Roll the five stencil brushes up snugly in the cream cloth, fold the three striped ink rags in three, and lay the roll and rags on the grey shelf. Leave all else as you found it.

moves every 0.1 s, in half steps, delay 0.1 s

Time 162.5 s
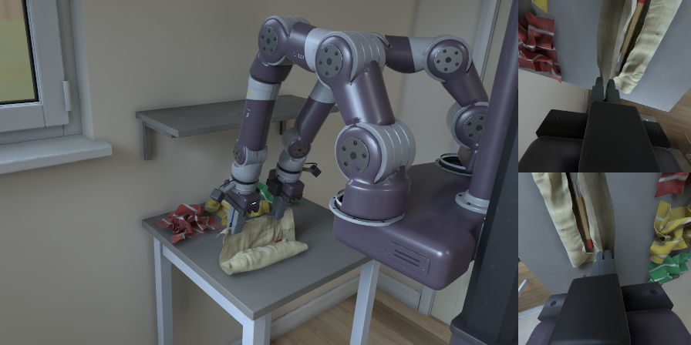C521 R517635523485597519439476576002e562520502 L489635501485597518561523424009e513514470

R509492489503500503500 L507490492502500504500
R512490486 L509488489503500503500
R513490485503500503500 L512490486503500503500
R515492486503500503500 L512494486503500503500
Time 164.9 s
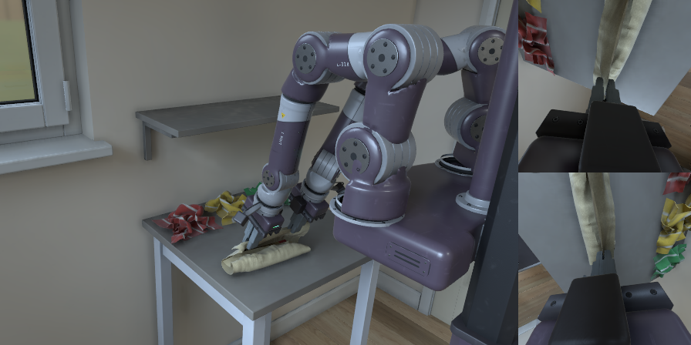C521 R528637509474591532443459571002e578525488 L499638488474591532557541429009e529520451

hold
hold
hold
hold
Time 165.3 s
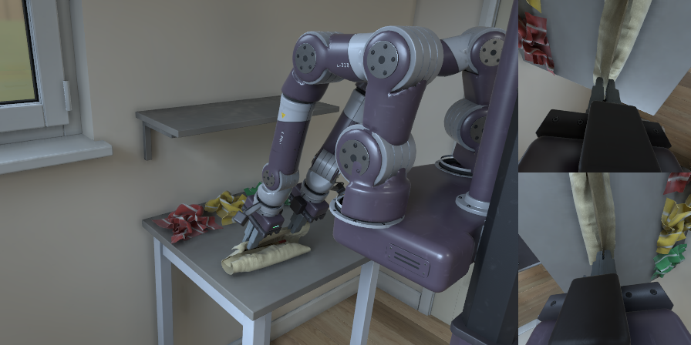C521 R528637509474591532443459571002e578525488 L499638488474591532557541429009e529519451

hold
R504500498 L503502497
R505502497 L504504495
R507506492 L505506494e491500511
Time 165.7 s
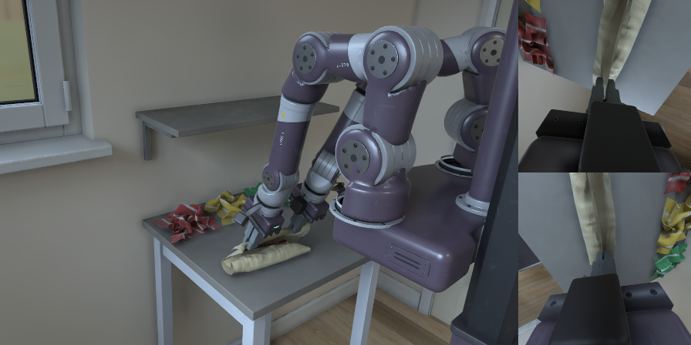C521 R528637509474591532443459571002e578525488 L499638488474591532557541429009e529520451

R508510491 L507510492
R509514489500500497500e490506494 L508514491
R510516488e490506494 L508516491e492510509
R509514489e494508495 L507514492501500498500e490508512
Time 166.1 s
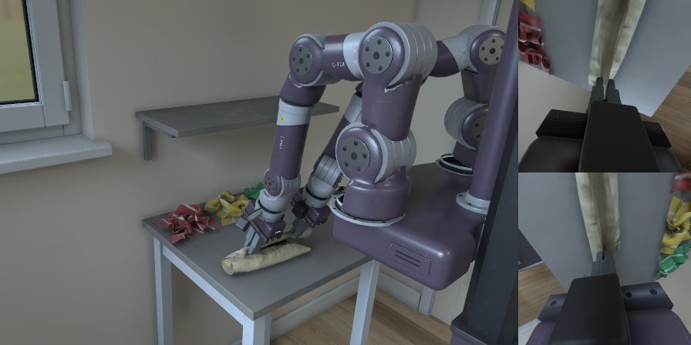C521 R529640507475592532443460571002e577527487 L500641486474591532557541429009e527521454

R511516491e495512496 L508516491e488510511
R509516492e495512496 L509516492e490512512
R509518492e495514496 L509518492e490514515
R508518494e495514496 L507518492e490514515
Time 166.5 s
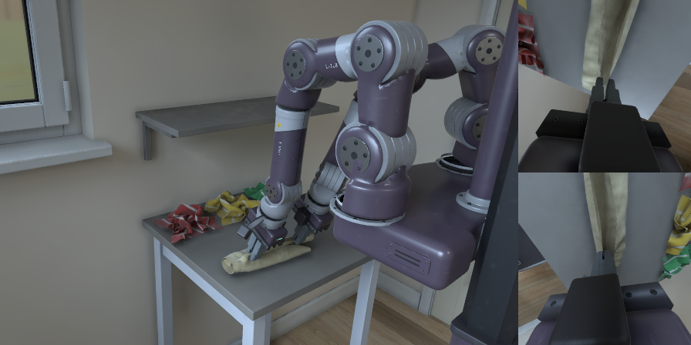C521 R531644505475592532443460571002e576529486 L502645485475591532557541429009e524524456

R505518494e491514498 L505518494e490516515
R503518497 L503516497e490514515
R503516500e496510499 L503514500e491514513
R503512500e492510501 L503512500e491512513
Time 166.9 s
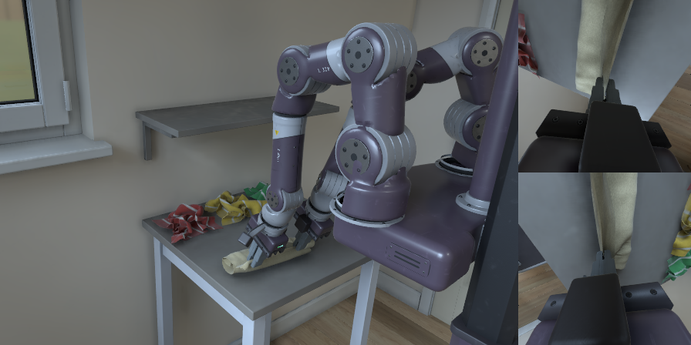C521 R531648504475592532443460571002e575532486 L502649484475591532557541429009e522527459

R503506500 L503508500
hold
R503500500
hold
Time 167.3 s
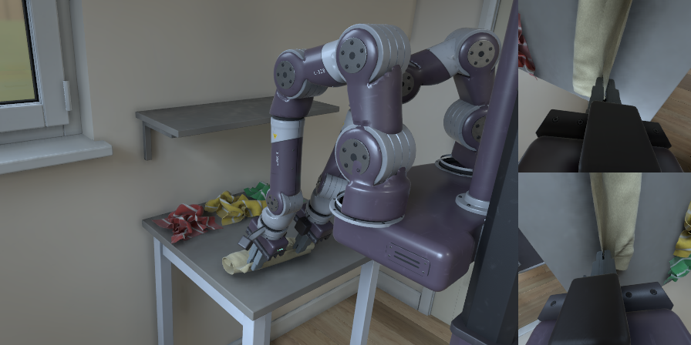C521 R531649505475592532443460571002e574533486 L502650484475591532557541429009e521528460

hold
hold
hold
R501498498500500500514 L501498498500500500510
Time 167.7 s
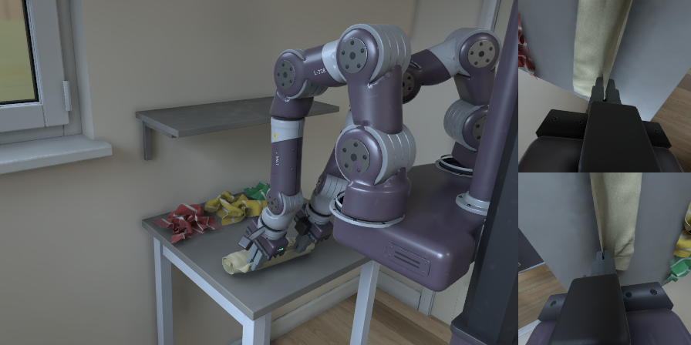C521 R531649505475592532443460571002e574533486 L502650484475591532557541429009e521528460

L501496498500500500507
hold
hold
R502496501500500500514 L503498500500500500514
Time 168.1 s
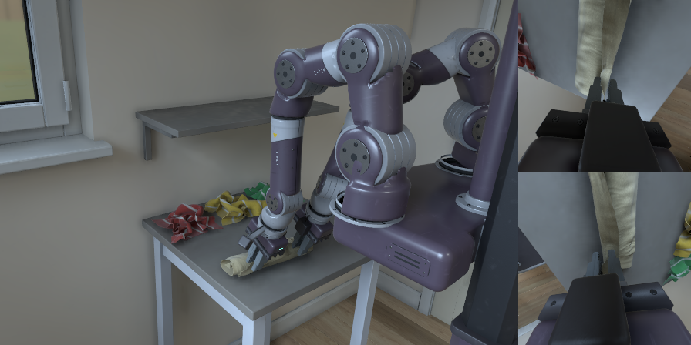C521 R531649504475592532443460571016e574533486 L502650484475591532557541429016e521528460

hold
hold
R501498498
R501498498502500501512 L500496500499500502512
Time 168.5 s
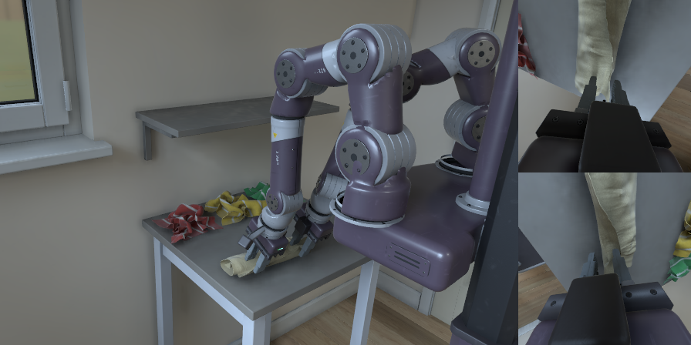C521 R531649505475592532442460571030e574533486 L502650484475591532557541429030e521528460

R501496498
L503496500500500500500
hold
hold
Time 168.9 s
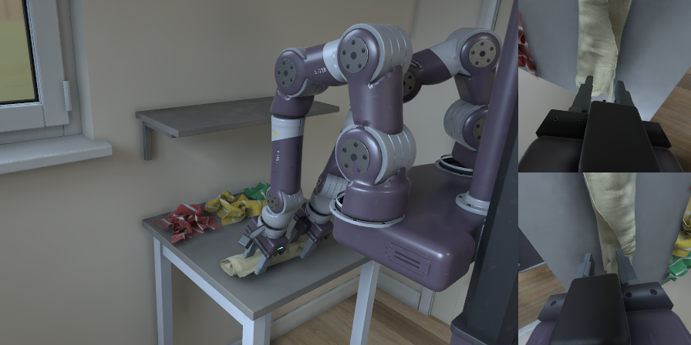C521 R531648504475591532443459571042e574533486 L502649484475591532557541429042e521527460

hold
hold
R503498500
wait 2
R502494501497500500500 L501498498
R502490501
R500486506496502499500 L503496497498500499500
R499486510493502496500 L504496498497500497500
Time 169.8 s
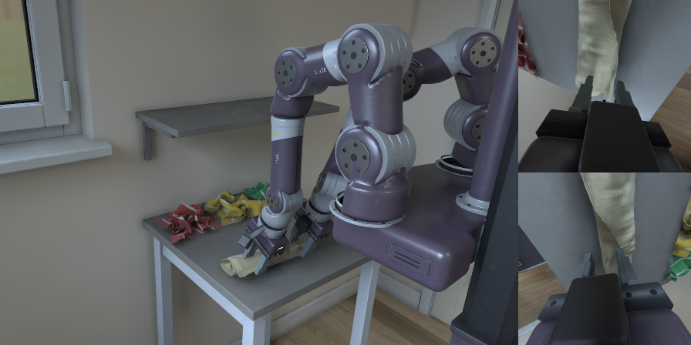C521 R532647505475592531443460572042e574531487 L502649484475591532557540429042e521527460

R496490517492500493500 L505498497494500498500
R492496522491500492500 L504498495493500496500
R493504520489500491500 L505498494491500492500
R497510516489500491500 L505498494491500492500
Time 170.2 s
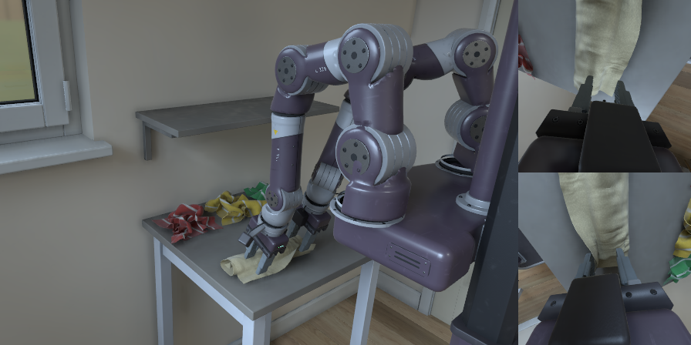C521 R530646509480595525441468574042e568528492 L503649483478593528558536427042e521526460

R503512505491500492500 L507502492491500492500
R510508498493500496500 L508502491492500493500
R519504487 L507502492494500495500
R526502480498500499500 L509502492494500498500
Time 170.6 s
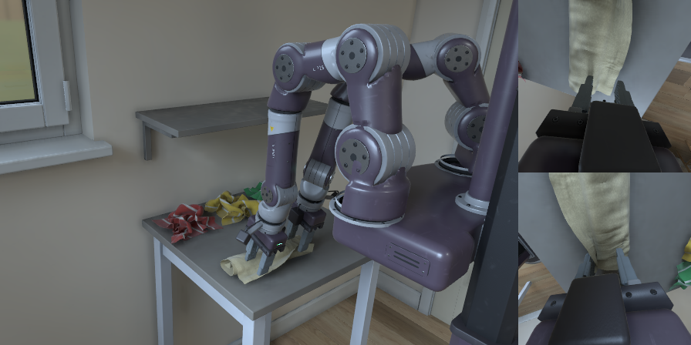C521 R531648510484597519440475576042e565528494 L504649482483596522560528425042e520525461

R525500477498500499500 L509504492496500499500
R526502480497500497500 L509506492495500496500
R523506483497500497500 L507506492495500496500
R521508481497500497500 L508506491495500496500
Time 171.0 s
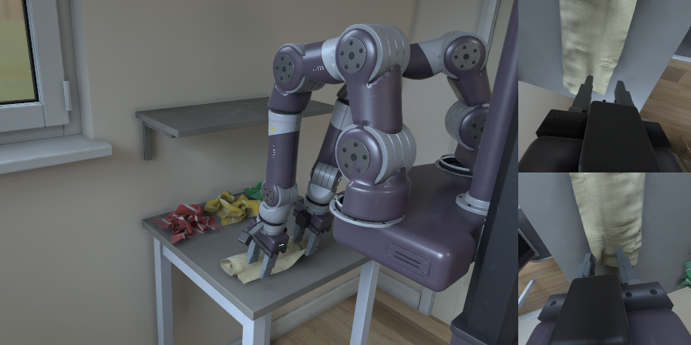C521 R535649506485597518440477576042e567527492 L505651480485597519560524424042e520526461

R521510479495500496500 L509508489495500496500
R521510479495500496500 L509508489495500496500
R519510482497500497500 L509506489495500496500
R514510483497500497500 L509506489
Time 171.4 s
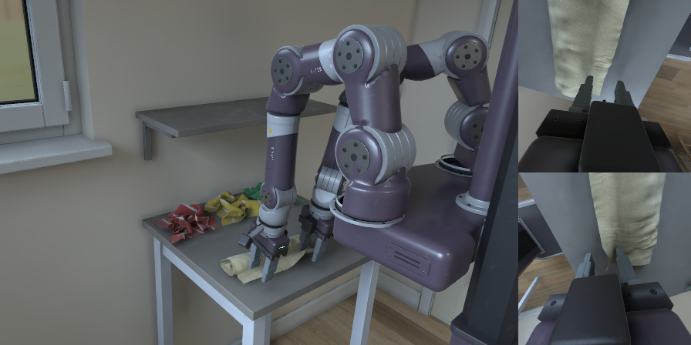C521 R540651501488598515439481577042e567529490 L506653478488598515561519423042e519527462

R512510486 L509504492497500500500
R509506489497500500500 L507502495497500500500
R505502494497500500500
hold
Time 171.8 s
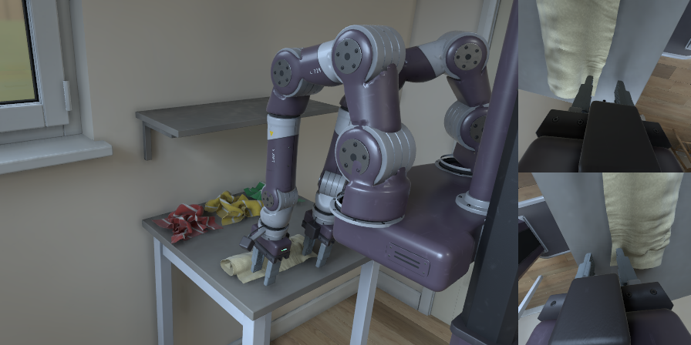C521 R541653499489598513439482577042e567530489 L508654477489598513561517423042e520528463

hold
hold
R503492500500500500503 L500482494501496498500
R503484500498500499507 L498466490500492497500
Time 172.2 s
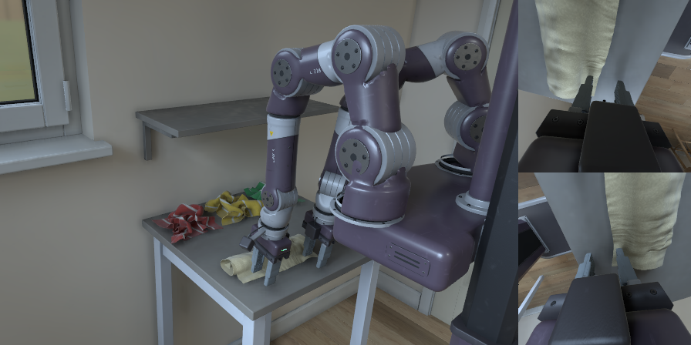C521 R541653499489599513439483577042e567530490 L508654477489599513562517423042e520527462

R501474498 L495448488500486497500
R501468498497502497506 L492440485500480497500
R503464497495502496500 L485448484501474496500
R503466497495502496506 L479464487501472496500
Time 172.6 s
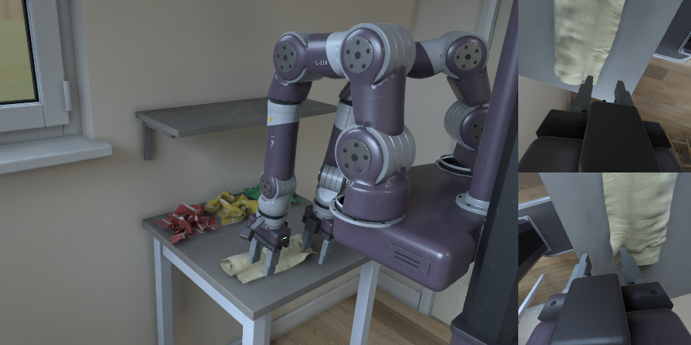C521 R541648498491599511439485578055e565523491 L506643474490599513570516431042e520516457

R500476497495502496500 L471476494503470497500
R498486499495504496508 L467480498504468498500
R496492502495504496500 L466482502505466497500
R490494502495504496507 L464484505505466497500
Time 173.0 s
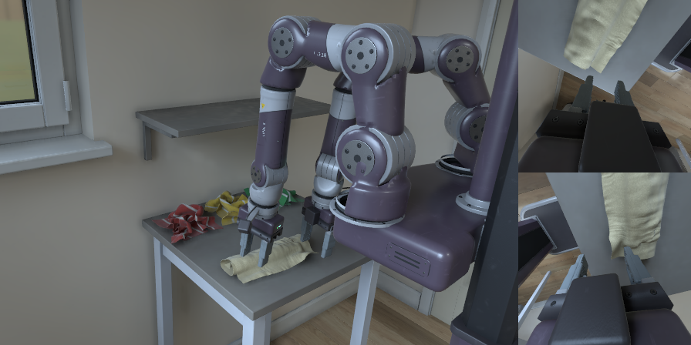C521 R541644498493599508440489579069e562519491 L501638473489599513583516446042e517513456

R482496506495504496500 L461486508505464497500
R477498509495504496508 L464488511507466498500
R474496512495504496500 L470490511506470500500
R477498512 L478492510504476498500
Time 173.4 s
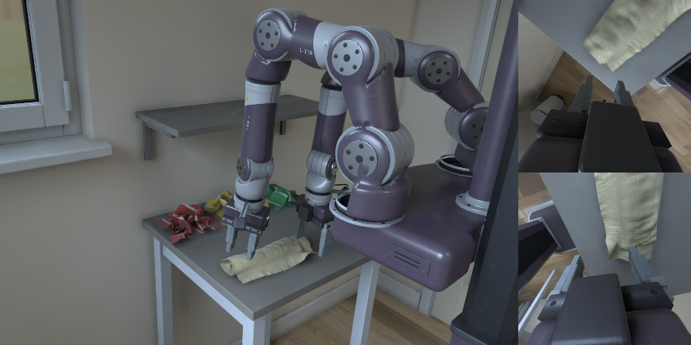C521 R538643499497600505442495582084e552517495 L492636475488598515595516472042e509510457

R475496510497502500506 L482494508504478498503
R470496511496504499500 L482496511504474498500
R464496511494504498503 L480496514506470500500
R462498510494504498500 L480496517507468498500
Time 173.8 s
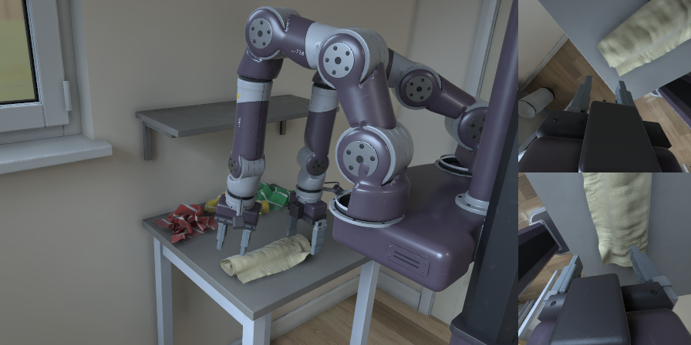C521 R532643502499600503445497583093e551519498 L487635477487598516598515490045e507510459

R464498511 L481496516507468498500
R467498508 L484498515507468495500
R466496505 L486498517508468497500
R465498501500500500500 L486498517508466497500
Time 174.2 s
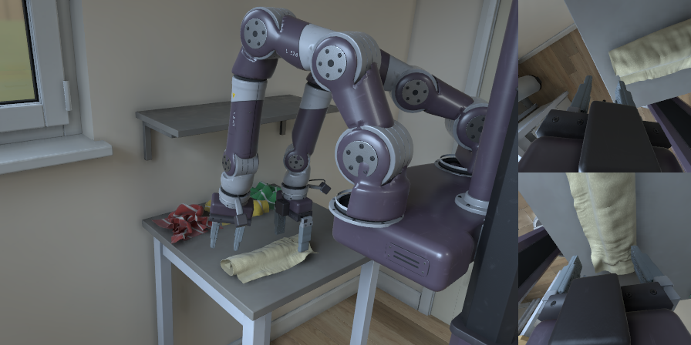C521 R524643504500600501446499584093e550521499 L483635481486597517598512514045e504510461

R464500498 L486498517508468497500
R464500495 L486496517510468498500
R463500494 L487498515510468498500
R468500494 L486496517510468498500
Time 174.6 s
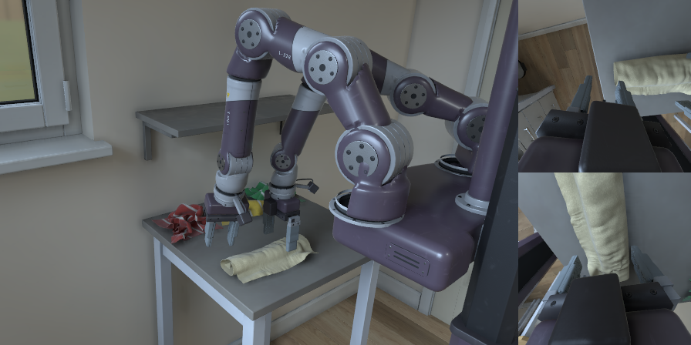C521 R516643503501600501446500584093e548525497 L479635484484597520592508538045e502511462

R477502496 L487498515508468497500
R487506497 L488496516510470498500
R496512499 L490498515510472498500
R500514500 L492498512507478498500
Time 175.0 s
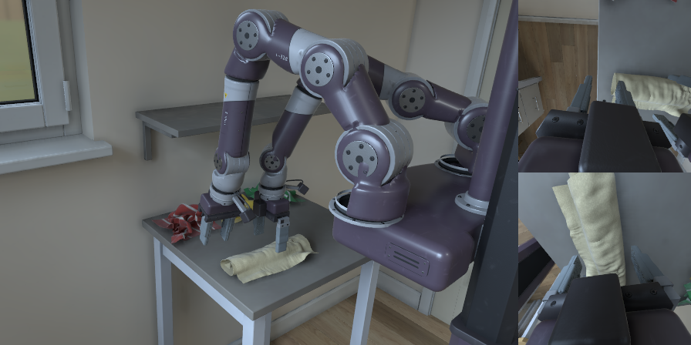C521 R512644502501600501446500584093e547527497 L477635487482596522583503556045e502512463

R503512500 L495498509504484498500
R503508500 L499498504503492500500
hold
hold
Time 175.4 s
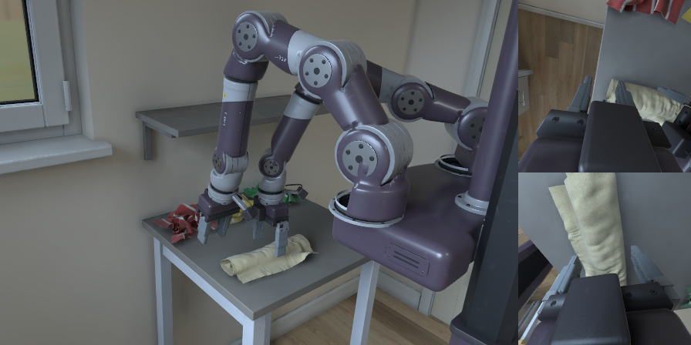C521 R511647502500600501446500584093e546529497 L475635489480595523575500566045e501512464

L501498498500500500500
hold
L503498500
hold
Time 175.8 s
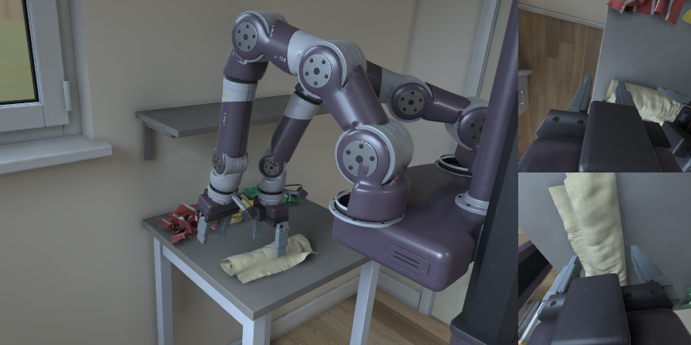C521 R511647502500600501446500584093e546529497 L475635489480595523575500566045e501512464

R503502500
R503506500499498502500
R502512501
R499516502499498502500
R499520502500498500500
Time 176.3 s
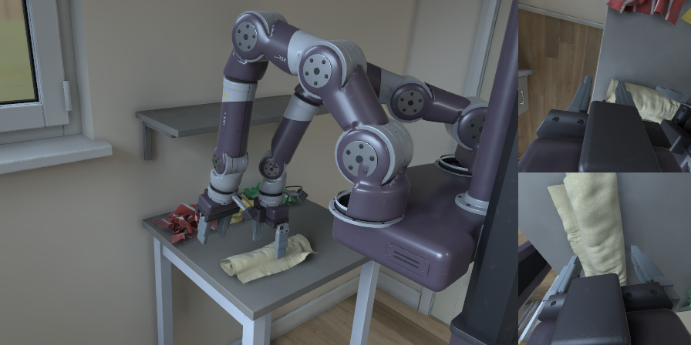C521 R511649503500600500445500583093e546531497 L475635489480595523575500566045e501512464

R502520501500498500500
R503520500
R503520500
R503516500
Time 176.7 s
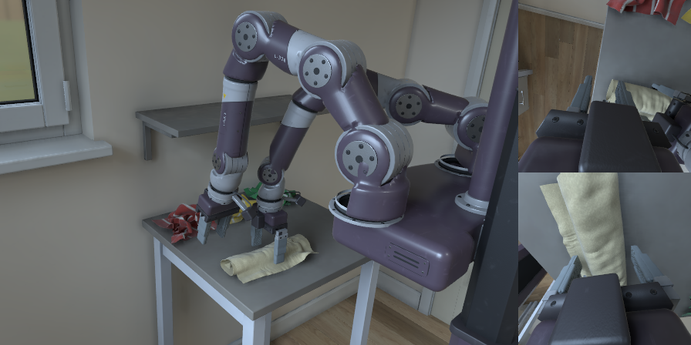C521 R511653503500600500444500583093e544536498 L475635489480595523575500566045e501512464

R503510500
R503506500
hold
hold
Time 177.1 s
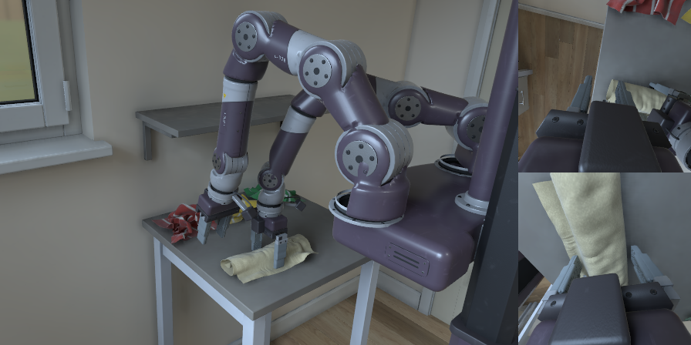C521 R511656503500600500444500583093e544537498 L475635489480595523575500566045e501512464

hold
R503498500500500500495
hold
R503498500500500500496
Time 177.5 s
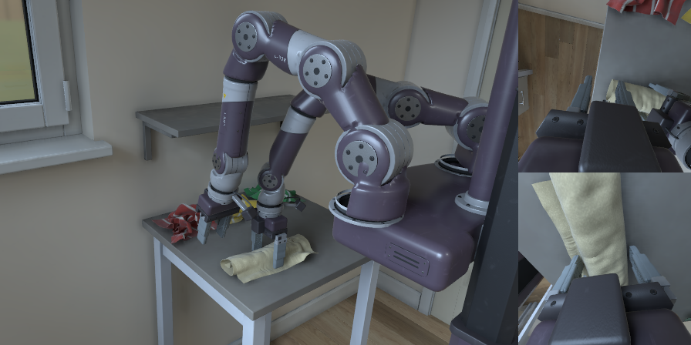C521 R511656503500600500444500583088e544537498 L475635489480595523575500566045e501512464

hold
R503498500500500500495
hold
R501498498500500500495
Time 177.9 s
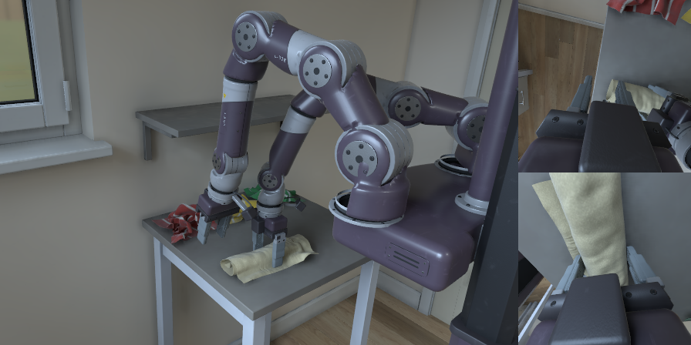C521 R511656503500600500444500583079e544537498 L475635489480595523575500566045e501512464

hold
R503498500499498502495
hold
R503498500500500500497
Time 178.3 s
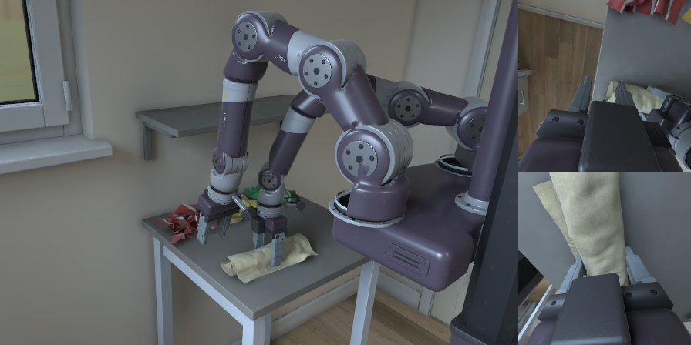C521 R511656503500600499443500582069e544537498 L475635489480595523575500566045e501512464

hold
R503500500500500500495
hold
R502500501500500500495
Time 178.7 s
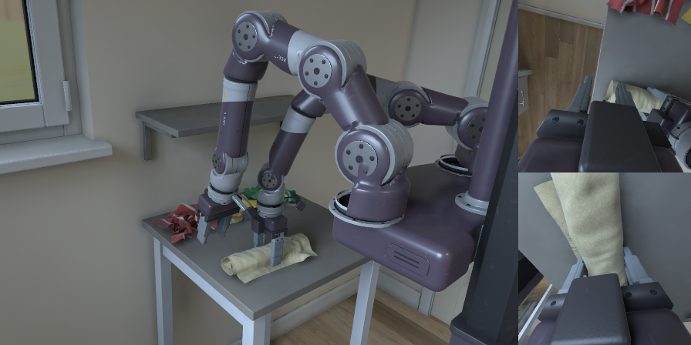C521 R511656503500600499443500582064e544537498 L475635489480595523575500566045e501512464

hold
R503498500500500500495
R503498500
R503498500502500501497
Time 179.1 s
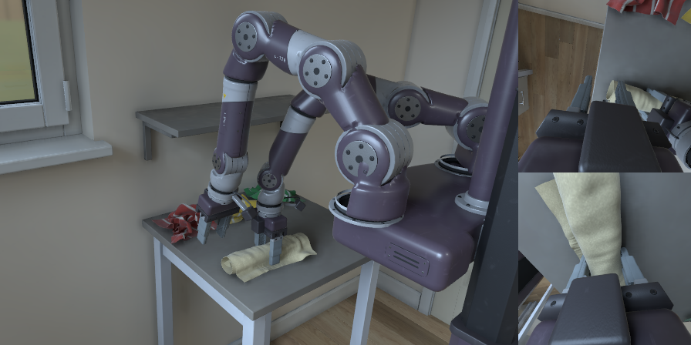C521 R511656503500600499443501582055e544537498 L475635489480595523575500566045e501512464

hold
hold
hold
R503498500500500500495
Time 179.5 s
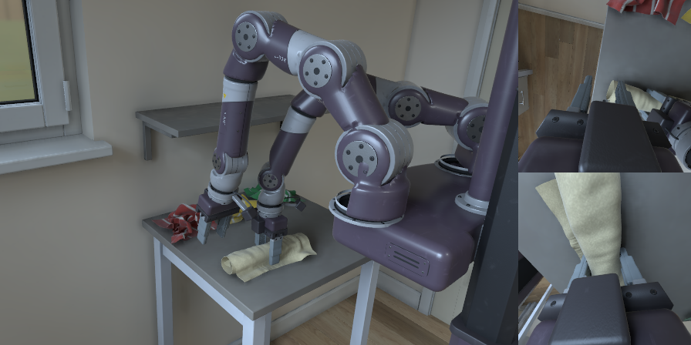C521 R511656503500600500443500582052e544537498 L475635489480595523575500566045e501512464

hold
R503498500500500500495
hold
R500500500500500500495
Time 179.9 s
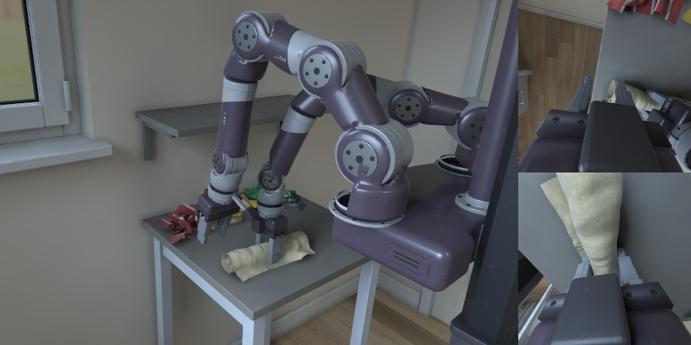C521 R511655503500600500443500582045e544537498 L475635489480595523575500566045e501512464

hold
R503500500499500502495
hold
R503500500500500500495
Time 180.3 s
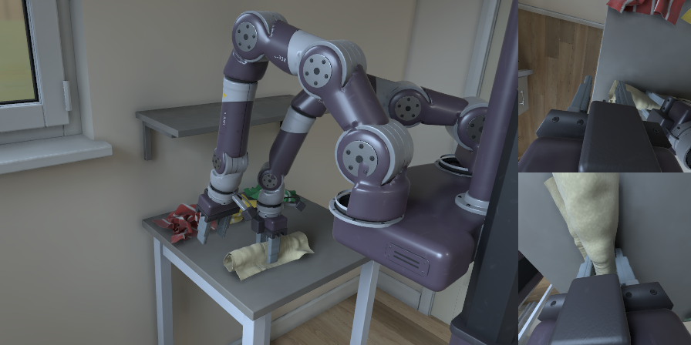C521 R511656503499600499443500582038e544537498 L475635489480595523575500566045e501512464

hold
R503500500500500500495
hold
hold
hold
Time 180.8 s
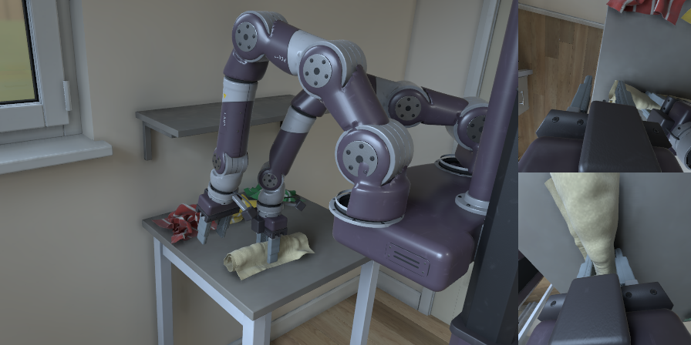C521 R511655503500600500443500582037e544537498 L475635489480595523575500566045e501512464

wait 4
R503494500
R503486500
R504472501503500500500
R503462503506500502505
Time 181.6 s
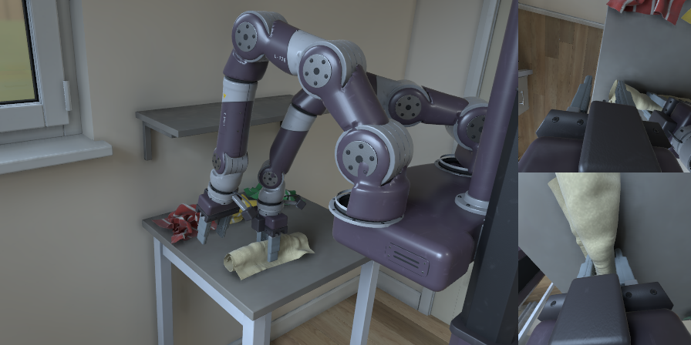C521 R511653503500600500443500582036e545535498 L475635489480595523575500566045e501512464

R503454508510498506500
R505450515513498509500
R507452519516498512500
R509452521516498512500
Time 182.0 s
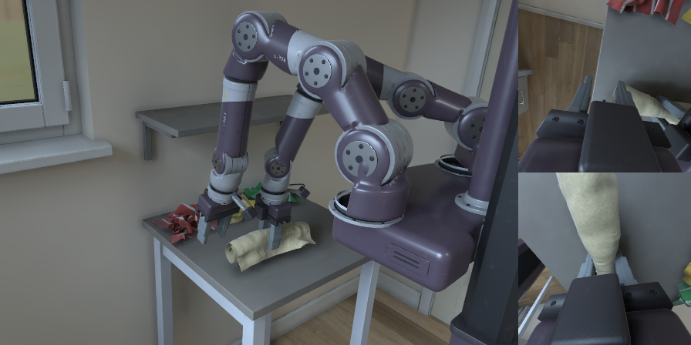C521 R512643506494599509443489581034e548525496 L475635489480595523575500566045e501512464

R510454519515498510505
R511456520513498509500
R514458523513498509505
R515458526513498509500
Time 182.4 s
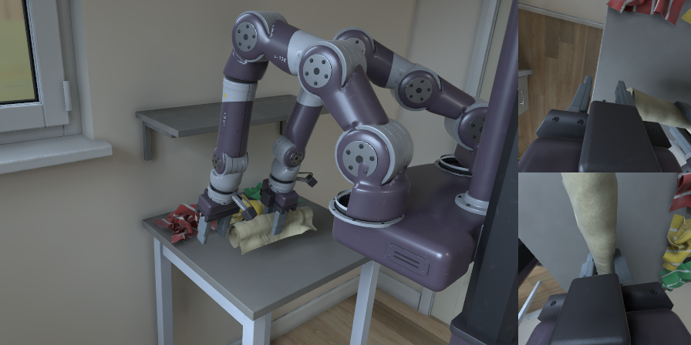C521 R514634510486597519443477579031e552516495 L475635489480595523575500566045e501512464

R516458527513498509505
R518460529513498509500
R519462530513498509505
R519462530513498509500
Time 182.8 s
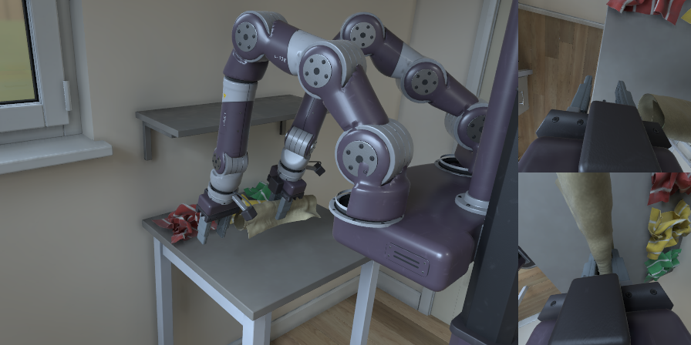C521 R516626516479594527444466575025e556509496 L475635489480595523575500566045e501512464

R519464530512498508505
R520470528510498506500
R517476523508498507500
R512484516506500505500
